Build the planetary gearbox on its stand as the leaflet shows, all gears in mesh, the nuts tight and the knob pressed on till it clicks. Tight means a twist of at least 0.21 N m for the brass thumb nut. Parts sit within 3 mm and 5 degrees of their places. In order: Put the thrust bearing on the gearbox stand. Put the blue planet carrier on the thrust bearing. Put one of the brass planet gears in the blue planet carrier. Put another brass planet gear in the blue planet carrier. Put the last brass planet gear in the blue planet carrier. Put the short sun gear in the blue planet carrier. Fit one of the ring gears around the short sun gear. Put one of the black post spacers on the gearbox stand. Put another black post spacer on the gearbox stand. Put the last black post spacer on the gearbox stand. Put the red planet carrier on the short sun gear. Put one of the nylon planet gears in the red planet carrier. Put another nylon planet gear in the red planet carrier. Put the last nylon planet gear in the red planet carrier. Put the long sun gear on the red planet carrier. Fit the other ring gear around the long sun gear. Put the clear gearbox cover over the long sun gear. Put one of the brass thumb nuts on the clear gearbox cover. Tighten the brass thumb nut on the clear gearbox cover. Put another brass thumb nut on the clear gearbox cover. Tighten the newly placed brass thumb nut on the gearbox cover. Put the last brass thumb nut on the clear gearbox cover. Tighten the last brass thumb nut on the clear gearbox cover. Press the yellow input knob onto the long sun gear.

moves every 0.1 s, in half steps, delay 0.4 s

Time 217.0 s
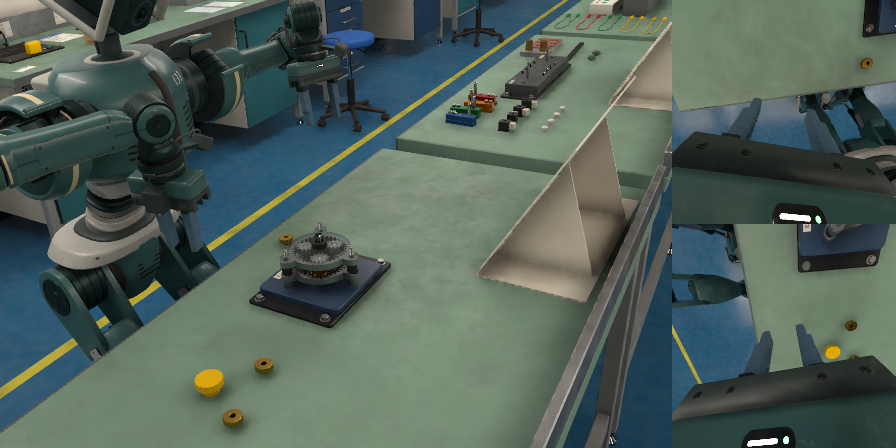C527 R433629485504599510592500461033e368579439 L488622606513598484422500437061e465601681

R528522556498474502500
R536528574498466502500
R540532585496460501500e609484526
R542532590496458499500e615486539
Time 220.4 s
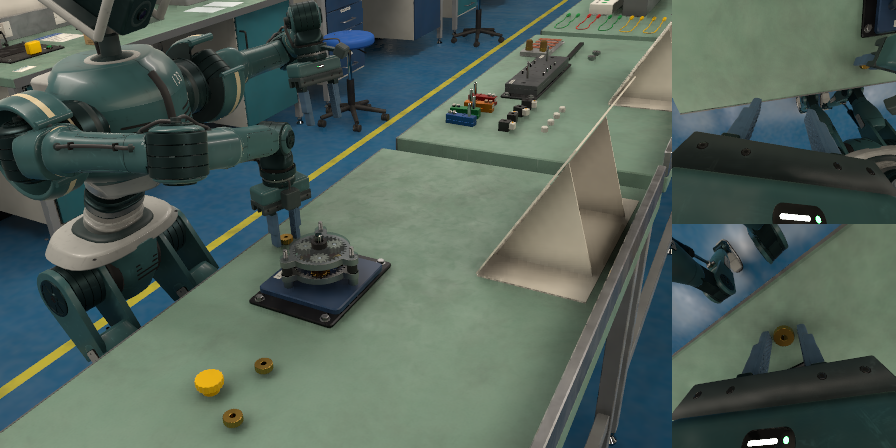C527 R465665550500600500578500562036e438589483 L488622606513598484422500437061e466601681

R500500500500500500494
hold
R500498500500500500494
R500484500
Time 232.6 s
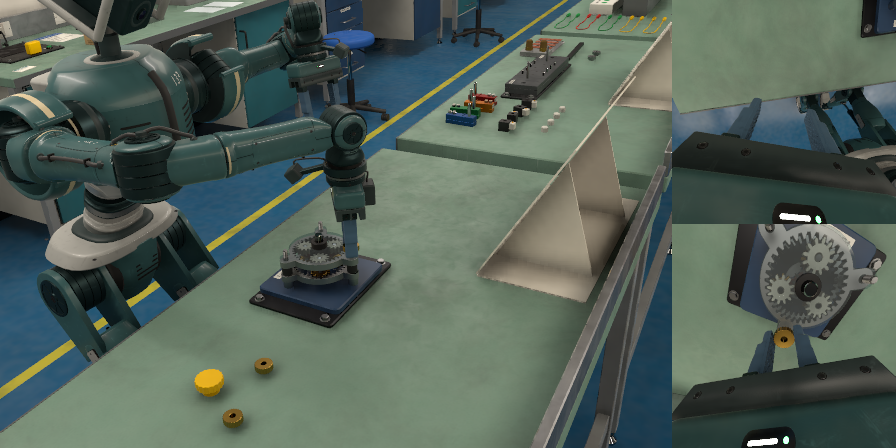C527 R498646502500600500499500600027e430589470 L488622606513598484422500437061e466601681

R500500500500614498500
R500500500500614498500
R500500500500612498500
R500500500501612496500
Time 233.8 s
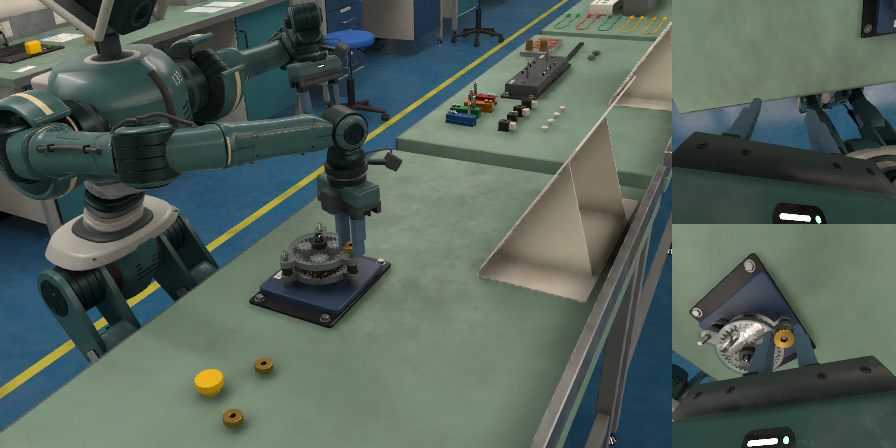C527 R498646502500600500553500415027e430584471 L488622606513598484422500437061e466601681

R496500501502612500500
R498500502502612500500e497486504
R498500502502612498500
R498500502502614498500
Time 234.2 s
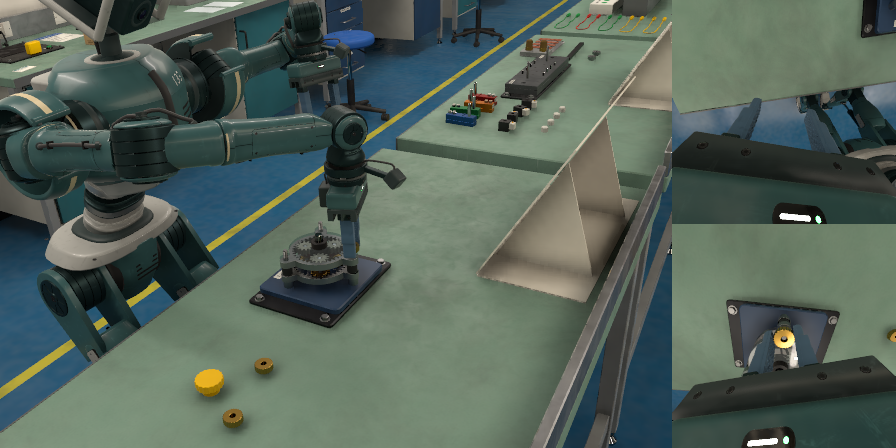C527 R498646502500600499469499405027e430582472 L488622606513598484422500437061e465601681

R498500502502614498500
R498500502502604498500
R500500502500564498500
R500500502500522500500
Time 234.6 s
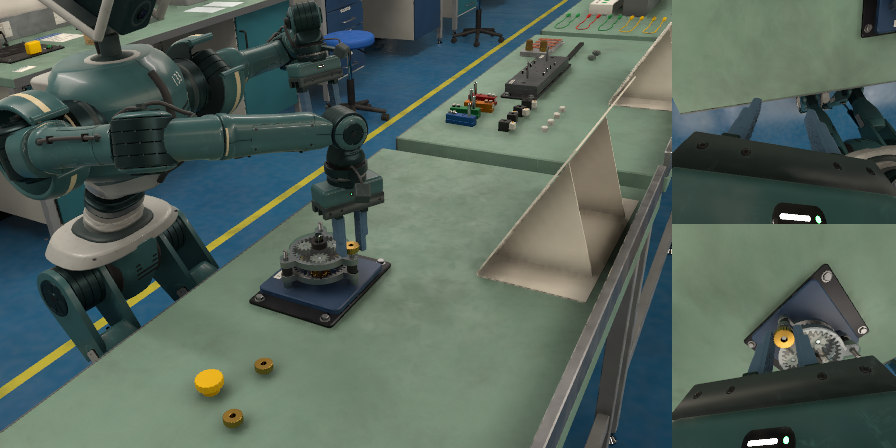C527 R498646502500600499408499461027e430580473 L488622606513598484422500437061e465601681

hold
hold
R500500502500500498514
R500500502500500498508
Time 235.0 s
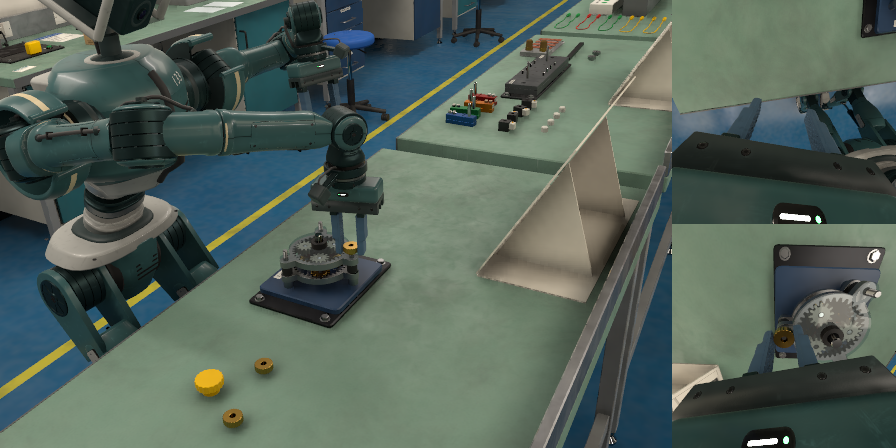C527 R498646502499600499405500531027e430578473 L488622606513598484422500437061e465601681

hold
hold
R500500500500474502500
R500500500500428502500
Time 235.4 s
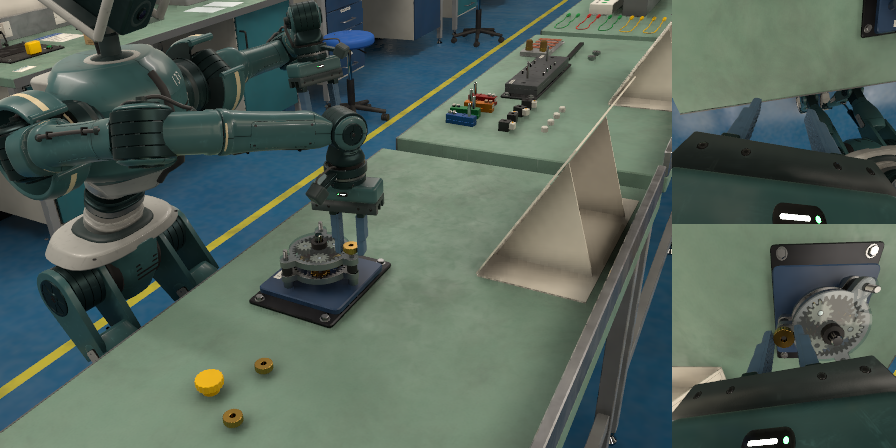C527 R498646502500600500406500533033e430578473 L488622606513598484422500437061e465601681

R500500500500396500500
R500500500498388500500
R500500500498388502500
R500500500498388502500
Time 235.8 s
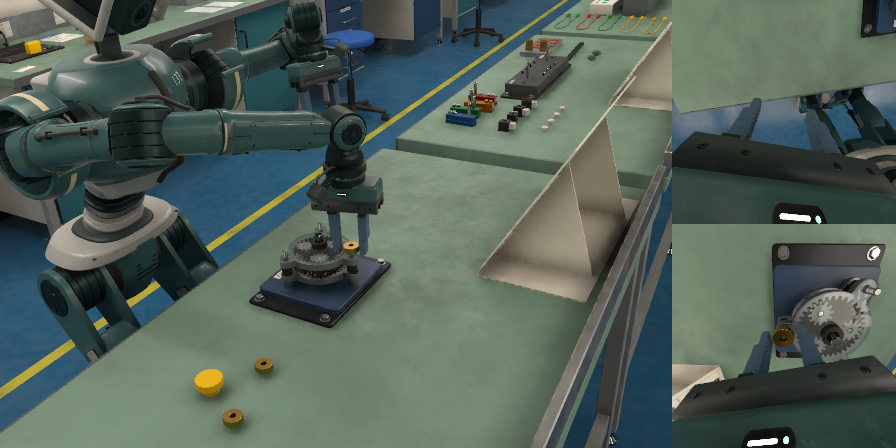C527 R498646502500600500403500525035e430578473 L488622606513598484422500437061e465601681

R500500500500386500500e500502498
R500500500500386500500
R500500500498388502500
R500500500498388502500
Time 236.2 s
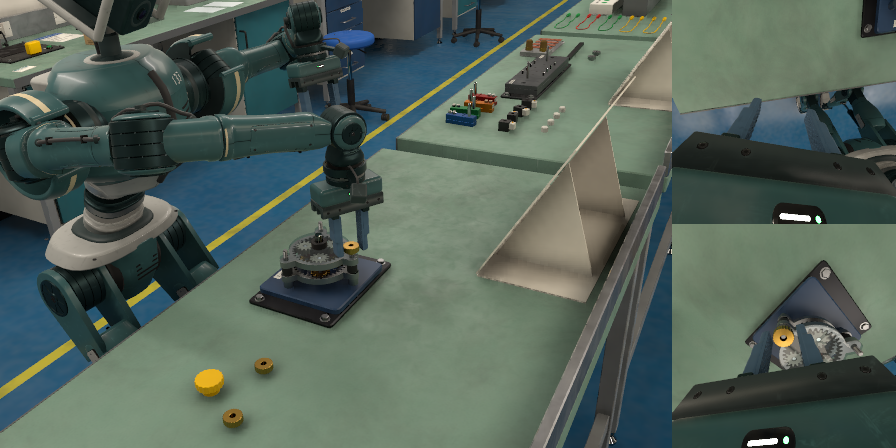C527 R498646502500600499416499446035e430581472 L488622606513598484422500437061e465601681

R500500500500388502500
R500502500500388500500
R500500500500388500500
R500500500498386502500
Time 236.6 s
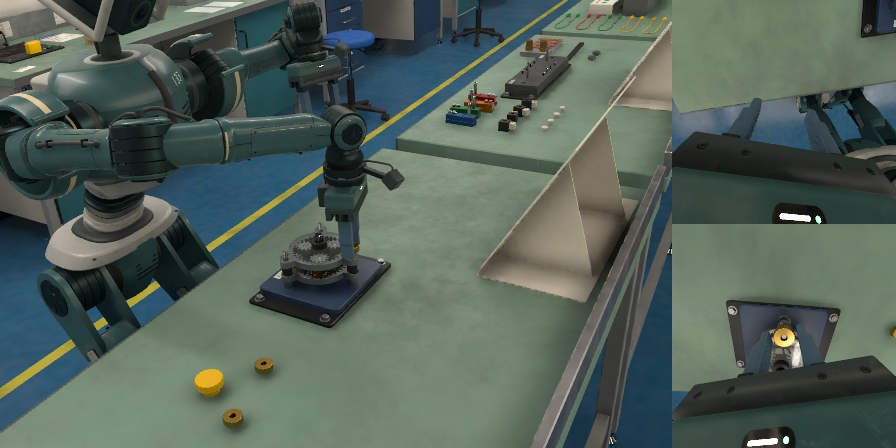C527 R498646502500600499487499401035e430582472 L488622606513598484422500437061e465601681

R500500500498386502500
R500500500500386502500
R500500498500388502500
R500500500500388500500
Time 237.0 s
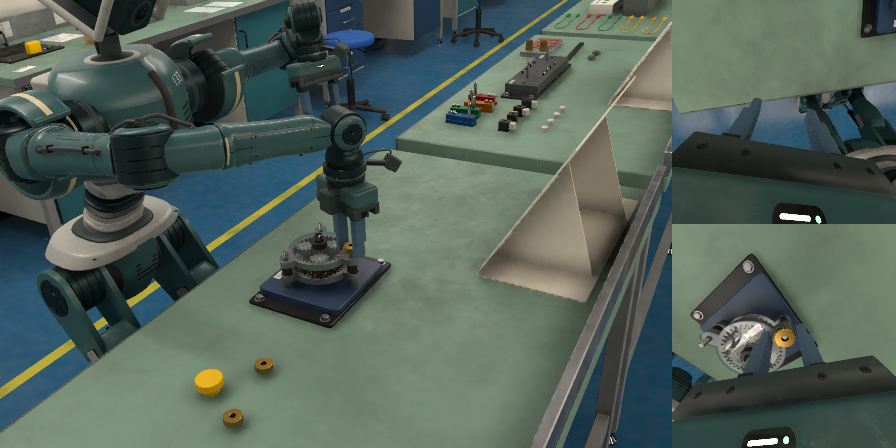C527 R498646502500600500567500426035e430585471 L488622606513598484422500437061e465601681

R500500502500388500500
R500500500498388502500
R500500500498388502500
R500500500500386502500
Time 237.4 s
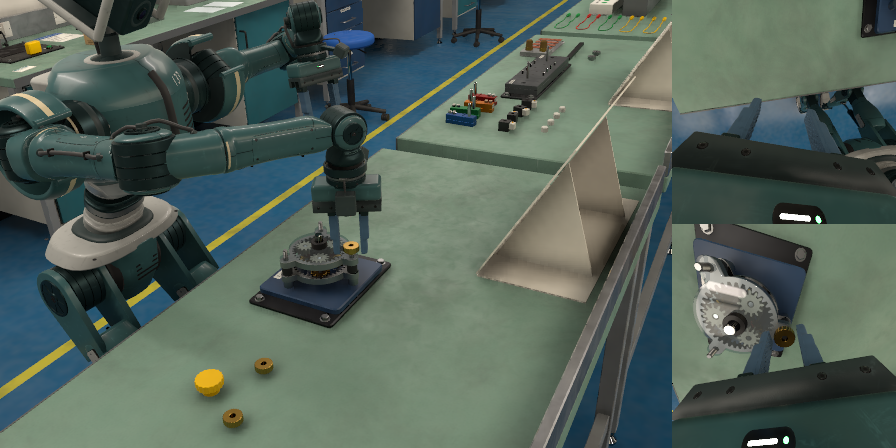C527 R498646502500600499600500503035e430587471 L488622606513598484422500437061e465601681

R500500500500386502500
R500500500498388500500e502500500
R500500500498414500481
R500500500500458500500
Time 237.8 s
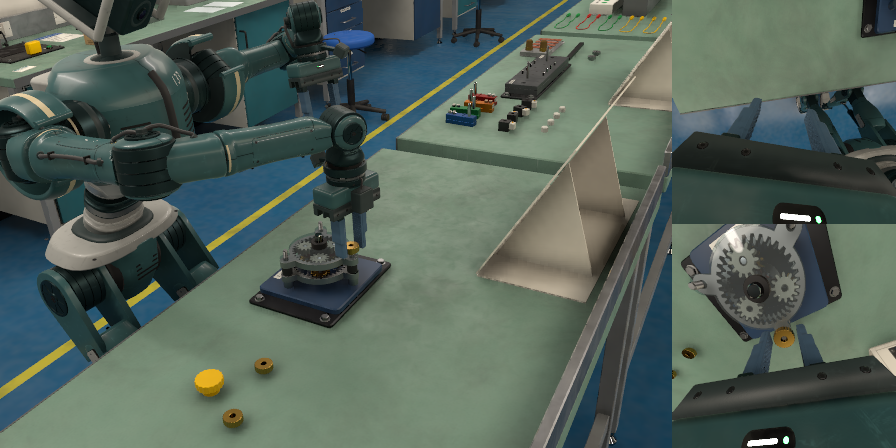C527 R498646502500600499562501578035e430588470 L488622606513598484422500437061e465601681

hold
hold
R500500502500526500500
R500500502502572500500
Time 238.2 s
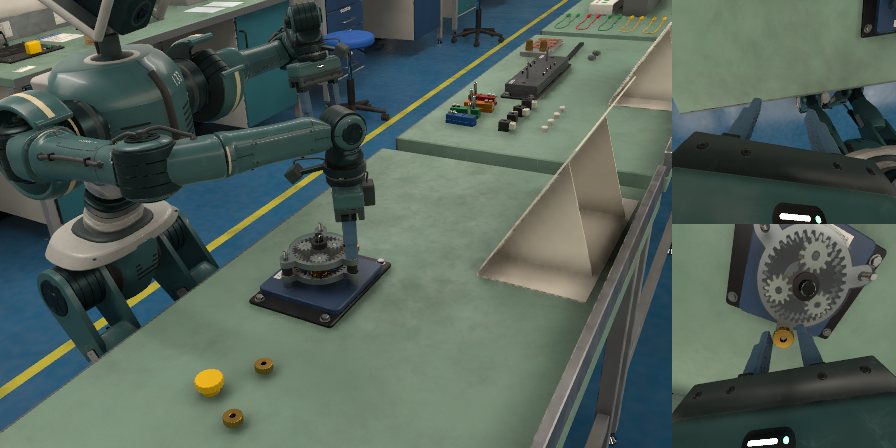C527 R498646502500600499488501599030e430589470 L488622606513598484422500437061e465601681

R500500502502604500500
R500500500502612498500
R500502500502614498500
R500502500502614498500e498490500
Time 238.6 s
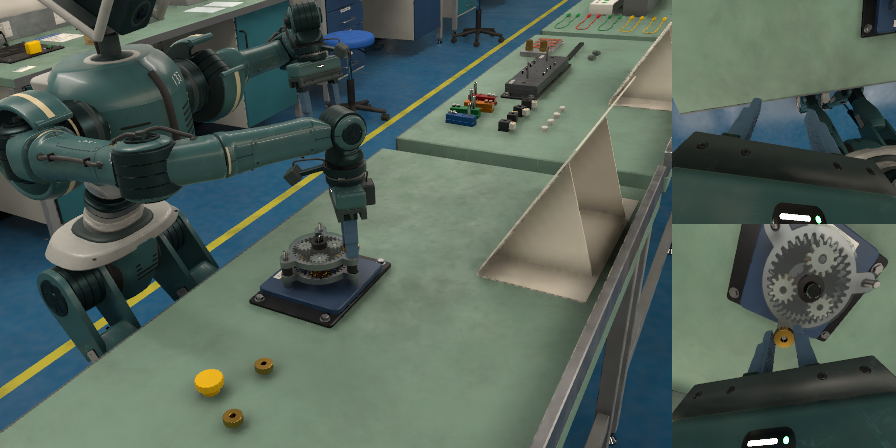C527 R498646502500600499491501600026e430589470 L488622606513598484422500437061e466601681

R500500500502612498500
R500500500502612498500
R500500500500614498500
R500500500500614498500
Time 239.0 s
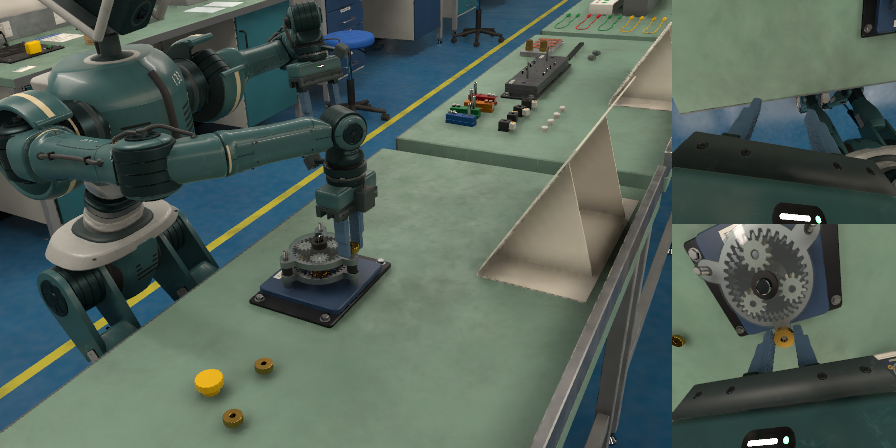C527 R498646502499600499567501574026e430588471 L488622606513598484422500437061e465601681

R498500500500612498500
R498500500500612498500
R498500500500612498500
R498502500500612498500
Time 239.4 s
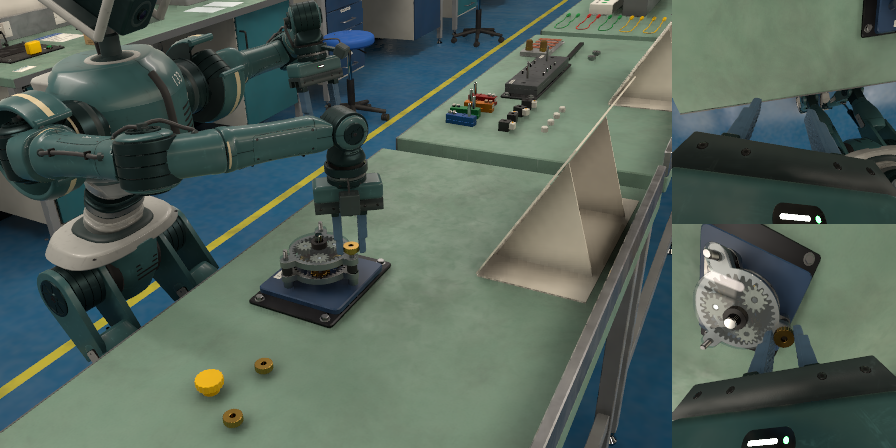C527 R498646502499600500600501496026e430586471 L488622606513598484422500437061e466601681

R498502500500614498500e496486499
R498502500500614498500
R496502501500614500500
R496502501500612500500
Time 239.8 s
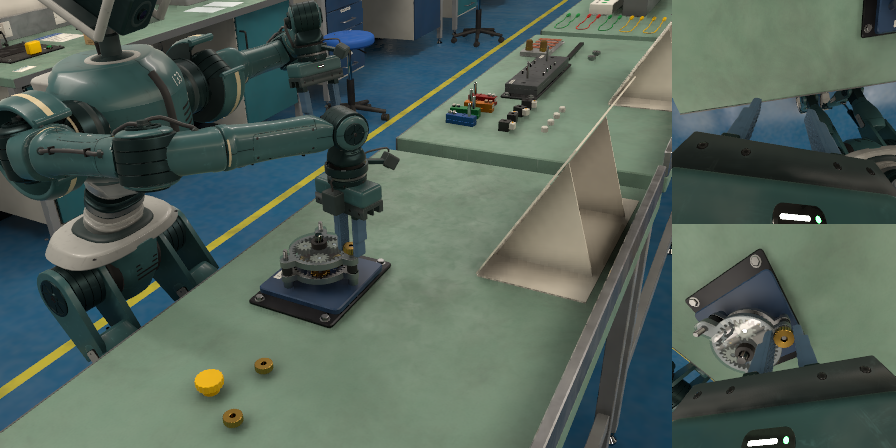C527 R498646502499600500562500422026e430585471 L488622606513598484422500437061e466601681

R498502502502612500500
R498502502502612500500
R498502502502612498500
R498502502502612498500
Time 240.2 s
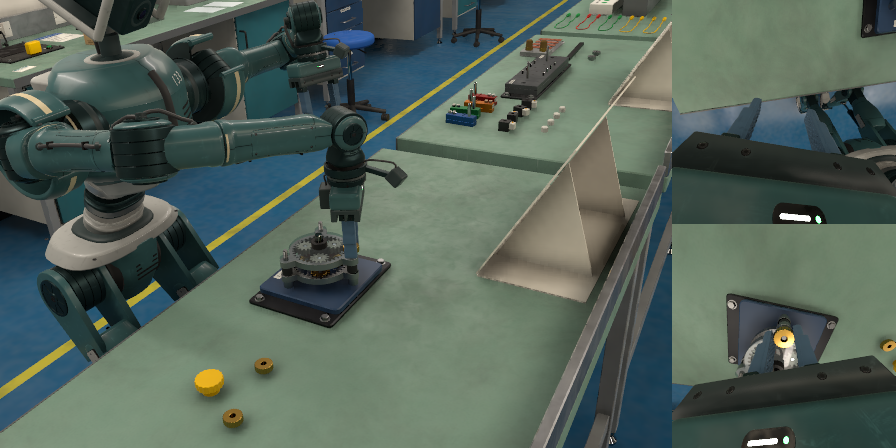C527 R498646502500600500479500402026e430583472 L488622606513598484422500437061e465601681

R498502502502612498500e497482504
R498500502502612498500
R498500502500588498500
R500500502500542500500
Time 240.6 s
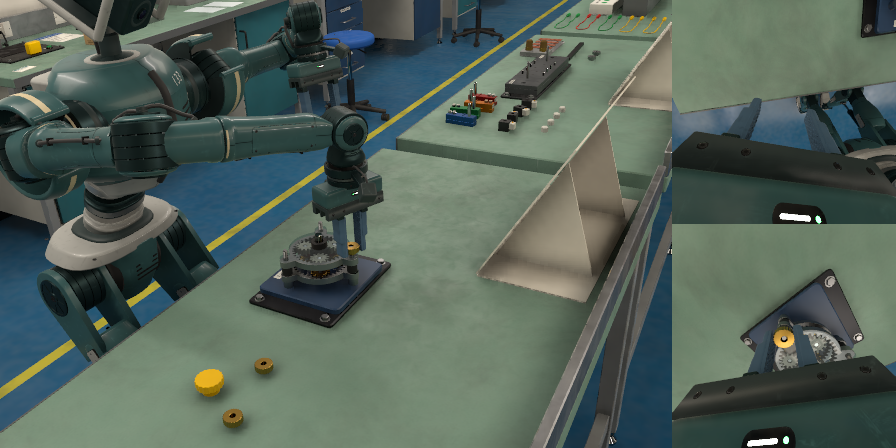C527 R498646502500600499412499452026e430581472 L488622606513598484422500437061e465601681

hold
hold
R500500502500498500514
R500500502500498500508
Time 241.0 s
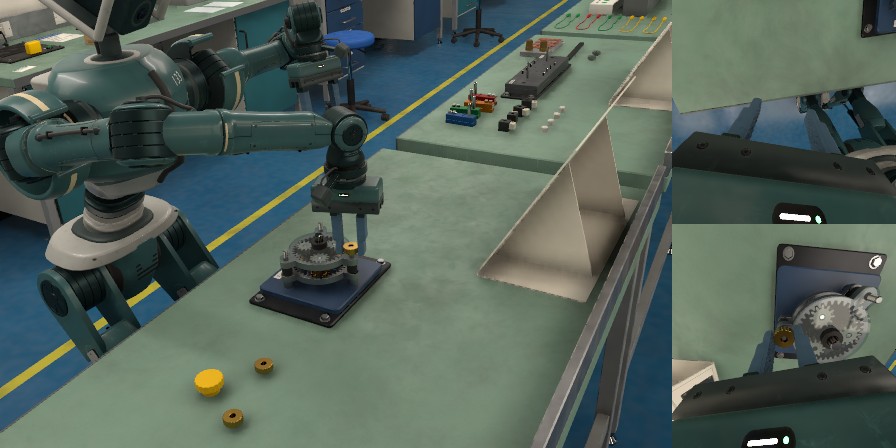C527 R498646502500600500404500529026e430578473 L488622606513598484422500437061e465601681

hold
hold
R500500500500492500500
R500500500500452500500
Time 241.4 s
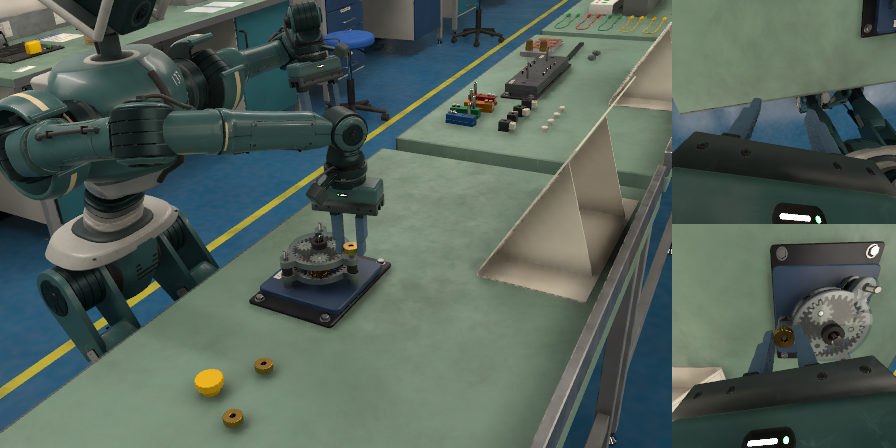C527 R498646502499600500405500533028e430578474 L488622606513598484422500437061e465601681

R500500500500410500500
R500502500500392500500
R500500498498388500500
R500500500498386502500
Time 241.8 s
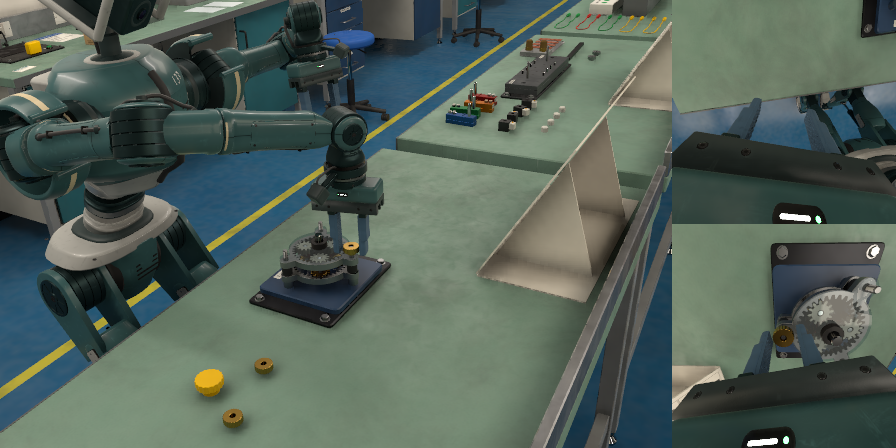C527 R498646503500600500405500530034e430578474 L488622606513598484422500437061e465601681

R500500500498388502500
R500500500500388500500
R500500500500386500500
R500500500500388502500
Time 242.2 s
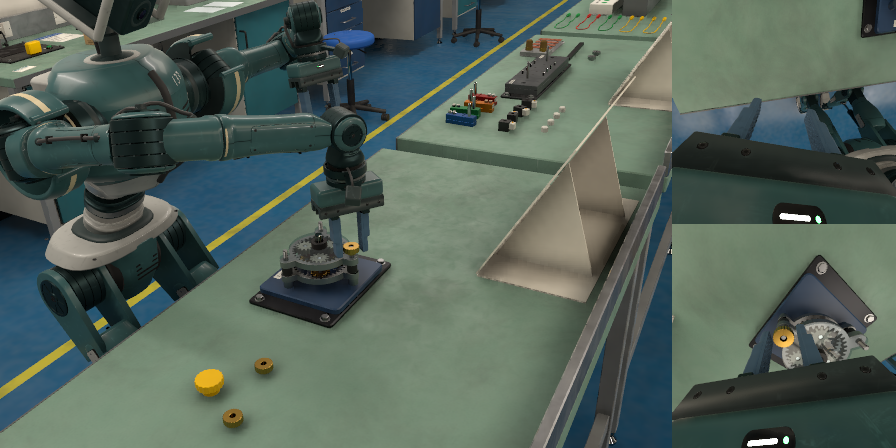C527 R498646502500600500411500455034e430580472 L488622606513598484422500438061e465601681

R500500500498388502500
R500500502498388500500
R500500500500388500500
R500500498500386502500
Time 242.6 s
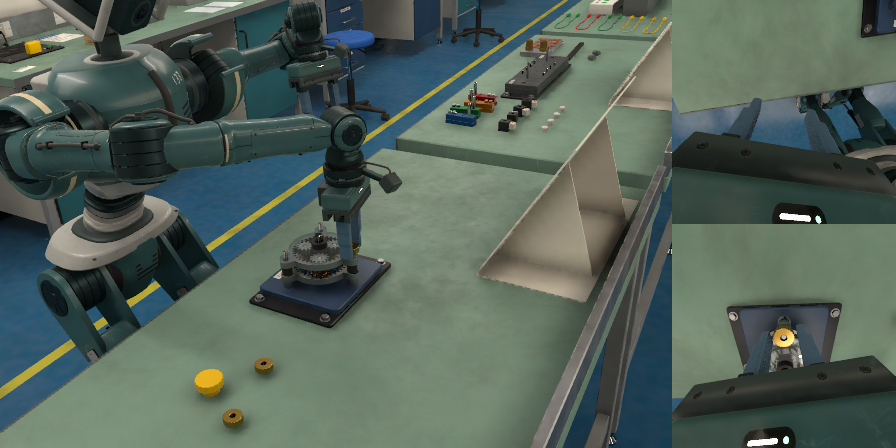C527 R498646502500600500476500403034e430583471 L488622606513598484422500437061e465601681

R500500498498386502500
R500500500498386500500e502500500
R500500502500388500500
R500500500500388502500
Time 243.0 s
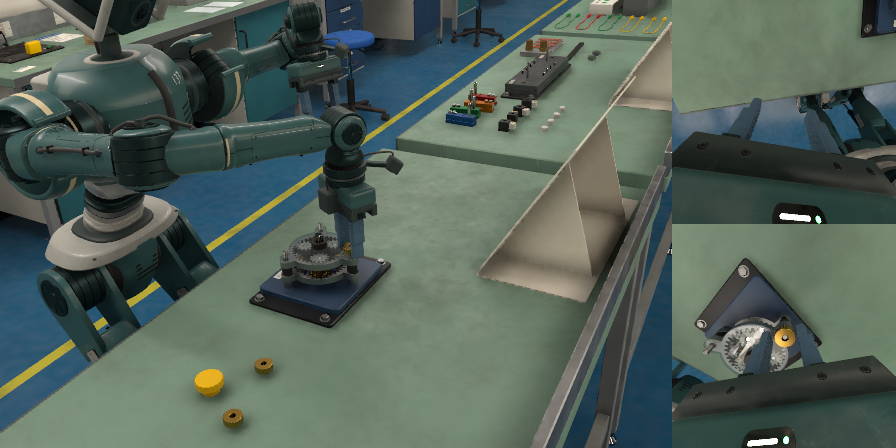C527 R498646503500600500559500419034e430585471 L488622606513598484422500437061e465601681

R500500500500388502500
R500500500498388502500
R500502500498386500500
R500500500500388500500
